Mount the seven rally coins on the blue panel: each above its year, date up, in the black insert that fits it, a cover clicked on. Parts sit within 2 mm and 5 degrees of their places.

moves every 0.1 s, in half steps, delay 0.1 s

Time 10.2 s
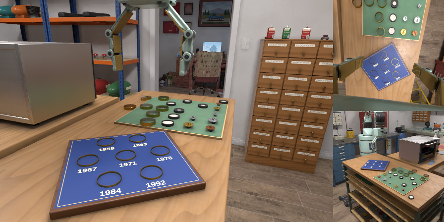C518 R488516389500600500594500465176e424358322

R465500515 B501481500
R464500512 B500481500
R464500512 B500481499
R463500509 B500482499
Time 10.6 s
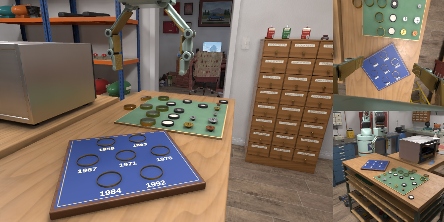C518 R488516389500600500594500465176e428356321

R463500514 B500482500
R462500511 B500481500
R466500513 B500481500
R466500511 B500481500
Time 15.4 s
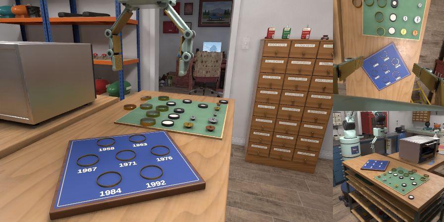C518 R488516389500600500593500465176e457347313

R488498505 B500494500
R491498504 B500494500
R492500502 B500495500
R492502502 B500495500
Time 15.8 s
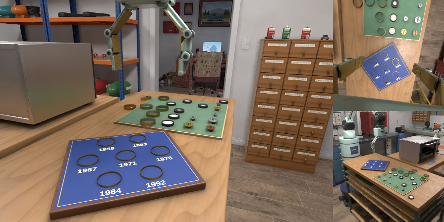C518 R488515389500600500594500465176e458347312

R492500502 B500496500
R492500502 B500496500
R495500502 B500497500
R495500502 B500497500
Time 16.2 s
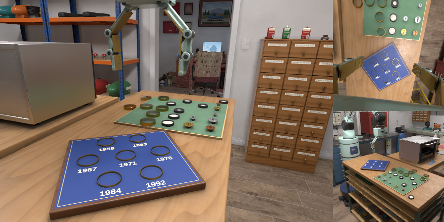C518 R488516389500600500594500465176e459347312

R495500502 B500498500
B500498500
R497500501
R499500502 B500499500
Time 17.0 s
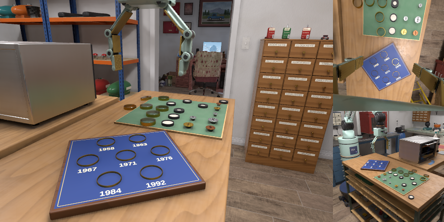C518 R488516390500600500594500465176e459347312

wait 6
R500504500
R500518500e500518500
R500532500e500534500
R500540500e499542497
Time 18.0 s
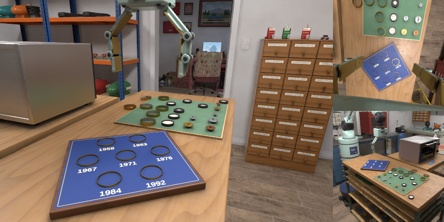C518 R488519389500600500594500465176e459350312

R500528500e499530497
R500514500
hold
hold
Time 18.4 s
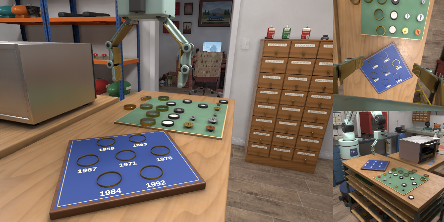C518 R488523390500600500594500465176e459354312

hold
hold
R501502503500500500460
R503506511500500500460
R511514531500500500460
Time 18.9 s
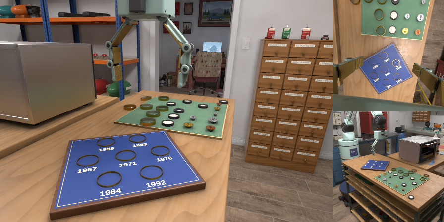C518 R488523390500600500594500465176e459354312

R520524552
R530538578
R538548598
R542554612503500499460
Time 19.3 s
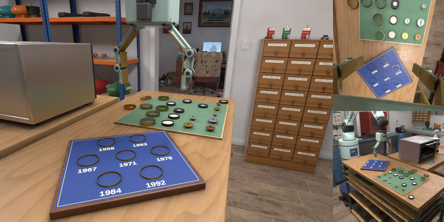C518 R493529402499600499594500465163e463367324

R545556618504500497460
R546560621505500498460
R543562617505500498460
R540560606506500497460
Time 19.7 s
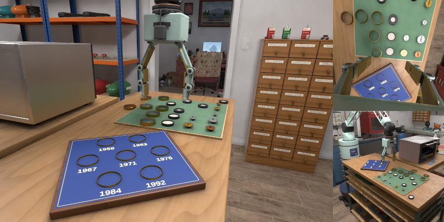C518 R501540426499600497594500465117e469391339

R535558594506500497460
R524546568508500498461
R517534544
R509520521
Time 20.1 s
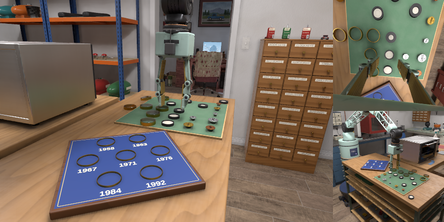C518 R508551443499600497594500465060e472410348

R504510509
R501506503504500497500
hold
hold
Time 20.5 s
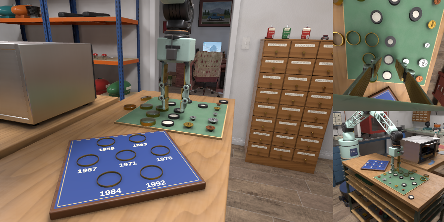C518 R508553444500600499594500465057e473411348

hold
hold
hold
hold
hold
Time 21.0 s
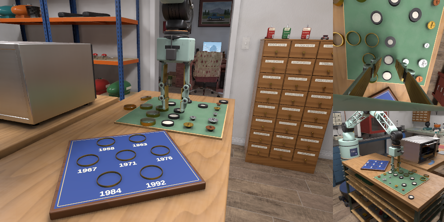C518 R508553445500600500594500465057e472410348

hold
R500508500
R500516500
R500526500
R500528500
R500524500
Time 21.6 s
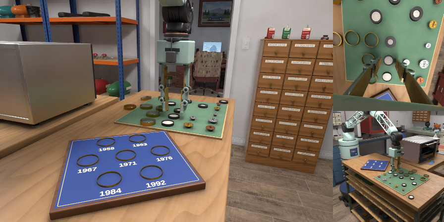C518 R508556445500600500594500465057e473412349

R500516500
R500508500
R500504500
hold
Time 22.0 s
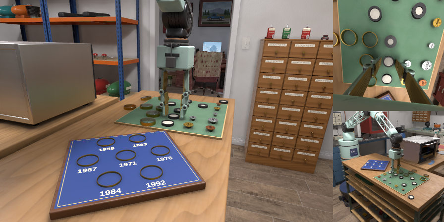C518 R508560445500600500594500465057e473414350

R498500499500500500483
hold
hold
hold
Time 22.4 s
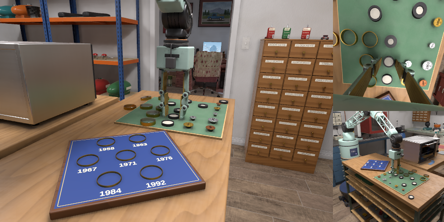C518 R508560444500600500594500465050e473414350

hold
hold
R500500500500500500493
R500500500500500500504
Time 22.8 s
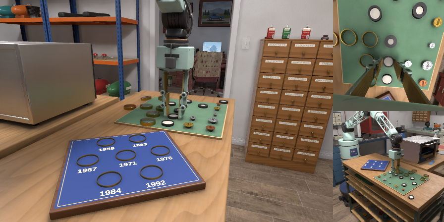C518 R508560444500600500594500465045e473414350

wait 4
R500488500
R501476498
R498460492
R493454483
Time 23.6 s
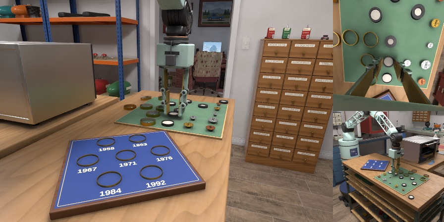C518 R508556444500600500594500465045e472411348

R484456462
R474466440
R464482416
R457492399497498501500
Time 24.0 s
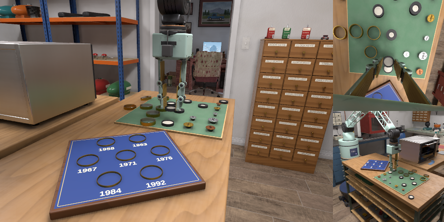C518 R503549433501600502594500465045e469395342

R455500391
R454500388
R454500388
R452500387
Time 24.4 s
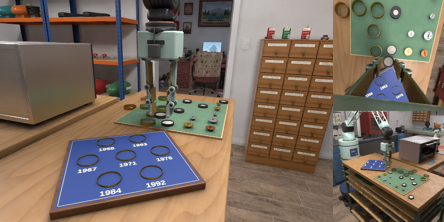C518 R494549410501600503594500465045e465378332

R452500387
R452502387494498503500
R454502388
R455506391
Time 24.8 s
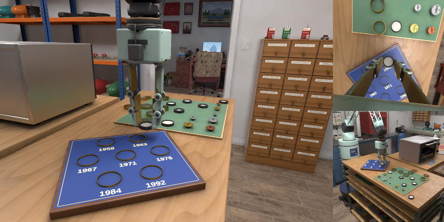C518 R485549389501600502594500466045e462369325

R459512400
R465516415
R474520440
R484518462
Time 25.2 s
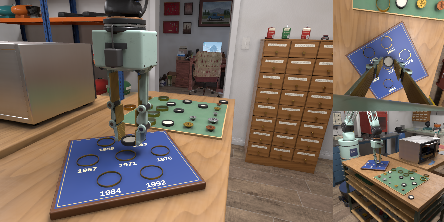C518 R477551370500600502594500466045e459361319

R493514483
R498510495
R500504500
hold
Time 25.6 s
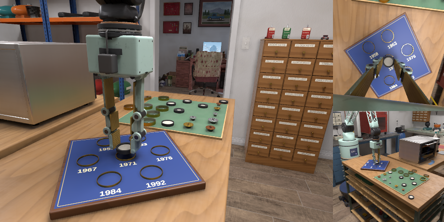C518 R476554366500600500594500466045e460362320

hold
hold
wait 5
R500506500
R500514500503500499500
